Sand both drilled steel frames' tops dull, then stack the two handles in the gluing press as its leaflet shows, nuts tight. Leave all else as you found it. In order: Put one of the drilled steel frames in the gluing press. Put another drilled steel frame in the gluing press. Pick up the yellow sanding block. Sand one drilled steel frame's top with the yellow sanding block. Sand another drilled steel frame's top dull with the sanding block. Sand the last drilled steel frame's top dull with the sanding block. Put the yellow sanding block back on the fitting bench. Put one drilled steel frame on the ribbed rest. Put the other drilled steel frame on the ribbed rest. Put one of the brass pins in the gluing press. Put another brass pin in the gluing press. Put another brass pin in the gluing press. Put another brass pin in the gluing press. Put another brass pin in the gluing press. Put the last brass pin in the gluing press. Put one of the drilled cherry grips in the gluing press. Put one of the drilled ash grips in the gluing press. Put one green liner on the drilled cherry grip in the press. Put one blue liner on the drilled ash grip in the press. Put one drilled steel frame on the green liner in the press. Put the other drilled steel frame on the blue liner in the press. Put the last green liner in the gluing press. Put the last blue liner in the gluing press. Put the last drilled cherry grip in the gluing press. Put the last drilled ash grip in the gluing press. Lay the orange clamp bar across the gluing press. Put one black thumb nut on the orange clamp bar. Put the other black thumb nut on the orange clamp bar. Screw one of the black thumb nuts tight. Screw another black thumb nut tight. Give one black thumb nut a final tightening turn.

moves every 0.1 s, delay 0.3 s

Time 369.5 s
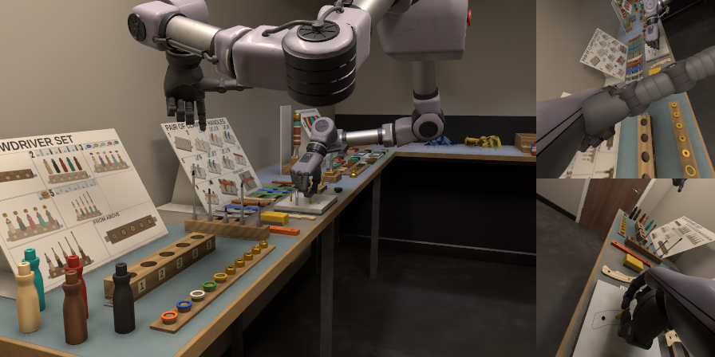C510 R529574596500600500437500422000t515537608i521552609m505545563r488543555l472540551e618518604 L465516475503598483516483403076t622499532i530357597m505460564r489462559l473464555e518487408

R502505501
R502505501
hold
hold
hold
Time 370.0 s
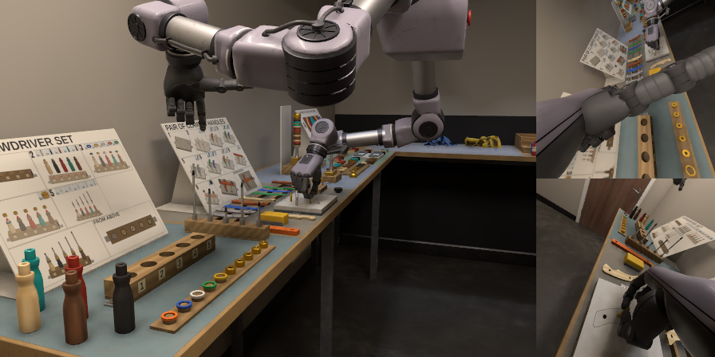C510 R529576596500600500437500422000t515537608i521552609m505545563r488543555l472540551e618518604 L465516475503599483516483403076t622499532i530357597m505460564r489462559l473464555e518487408

Rt501503499i500497498
Rt500499500i500499500
Ri500501500
Rt500499500
Rt500499500i500502500
Rt500499500
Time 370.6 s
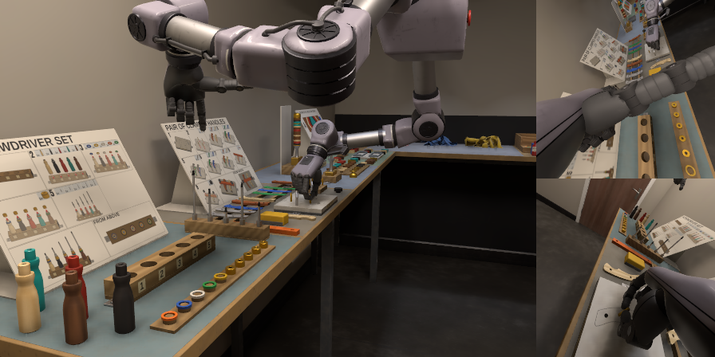C510 R529576596500600500437500422000t515537608i521553609m505545563r488543555l472540551e618518603 L465516475503598483516483403076t622499532i530357597m505460564r489462559l473464555e518487408

Rt500495500i500506500m500500501r500500501
Rt500494500i501508500m500499505r500498505l500499504
Rm500498507r500499505
Rt500499500m500498508r500499505l500499504
Rm500500506r500499505l500499504
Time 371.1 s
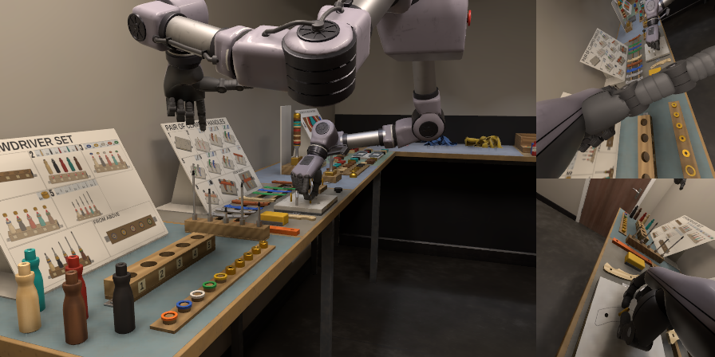C510 R529576596500600500437500422001t515534608i522556610m505545563r488543555l472540551e618518603 L465516475503599483516483403076t622499532i530357597m505460564r489462559l473464555e518487408

Rm500501504r500499505l500499504
R500492500r500499504l500499504
R500477500r500499502l500499502
R502467508500501500500m500500501
R505466522500503500500
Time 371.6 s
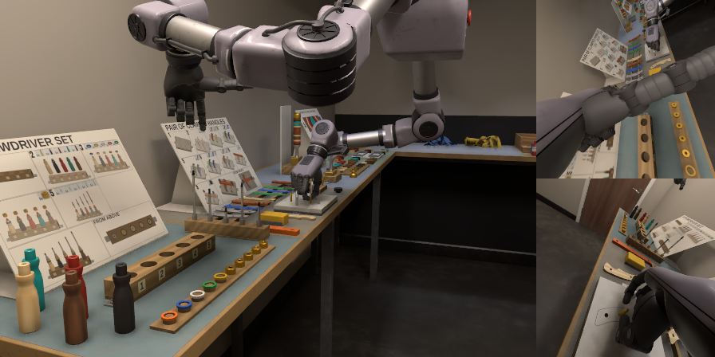C510 R529576596500600500437500422007t515531608i522562610m505543573r489541564l473539557e618518603 L465516475503598483516483403076t622499532i530357597m505460564r489462559l473464555e518487408

R509474536500505500500
R511487545500507500500
R513497550500508500500
R513501553500508500500
R513501553500508500500
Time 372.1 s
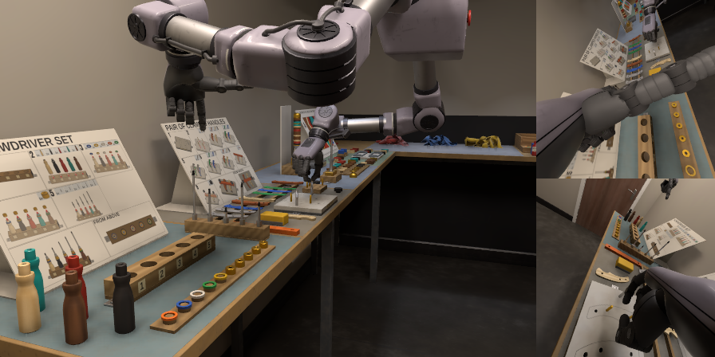C510 R531562604500600500434500425007t515531608i522562610m505544574r489540566l473538559e622510616 L465516475503599483516483403076t622499532i530357597m505460564r489462559l473464555e518487408

R512501552500507500500
R512500552500507500500
R512500551501508500500
R513501552501508500500
R513501551501508500500
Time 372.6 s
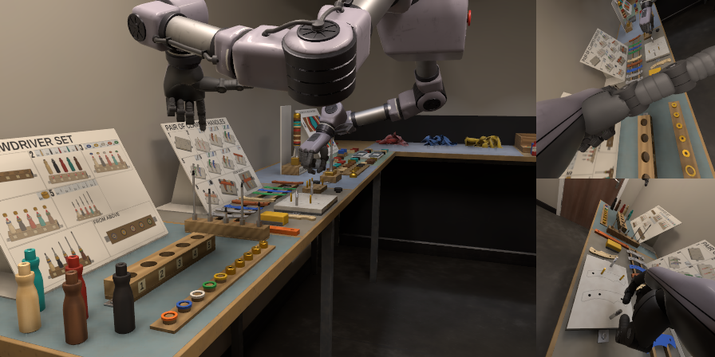C510 R537562631500600499425500434007t515531608i522562610m505544574r489540566l473538559e627495632 L465516475503599483516483403076t622499532i530357597m505460564r489462559l473464555e518487408

R513501551501508500500
R513500553501508499500
R511504548500507500500
R508512538500505500500
R506521524501504500500
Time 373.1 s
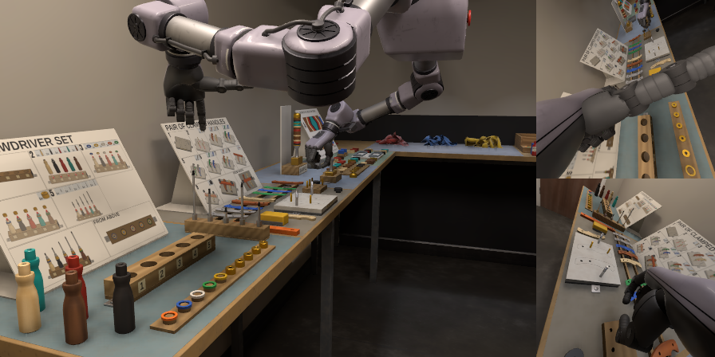C510 R543562658500600500416500446007t515531608i522562610m505544574r489540566l473538559e627488639 L465516475503599483516483403076t622499532i530357597m505460564r489462559l473464555e518487408

R502525510
R501522501
hold
hold
hold
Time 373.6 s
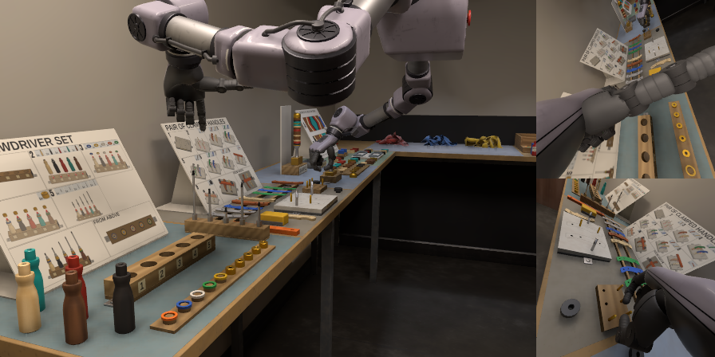C510 R547568675499600500412499453007t515531608i522562610m505544574r489540566l473538559e619492638 L465516475503598483516483403076t622499532i530357597m505460564r489462559l473464555e518487408

hold
R499507500
R499513501
R499516500
R500513500
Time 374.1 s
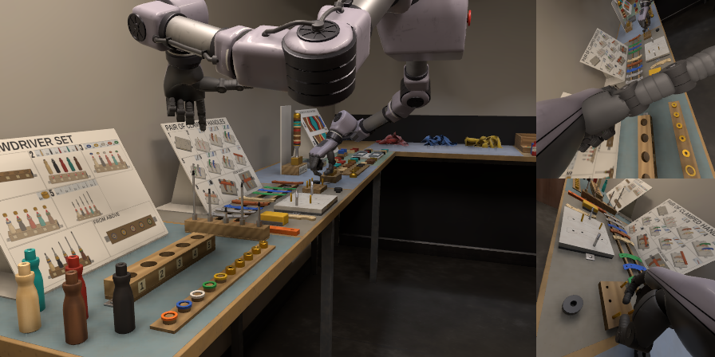C510 R547571674500600500412500453007t515531608i522562610m505544574r489540566l473538559e618494637 L465516475503598483516483403076t622499532i530357597m505460564r489462559l473464555e518487408

R500507500
R500503500
hold
hold
Rt500501500i500498500
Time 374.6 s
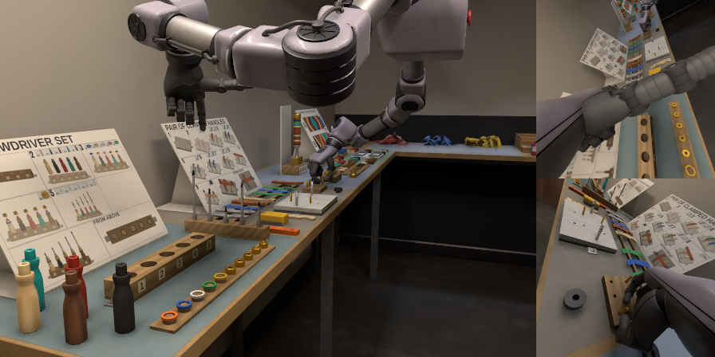C510 R547577675500600500412500453007t515531608i522562610m505544574r489540566l473538559e613498635 L465516475503598483516483403076t622499532i530357597m505460564r489462559l473464555e518487408

Rt500505500i499495500
hold
Ri499495500
Rt500503500i499495500
Ri499495500
Rt500503500i499495500
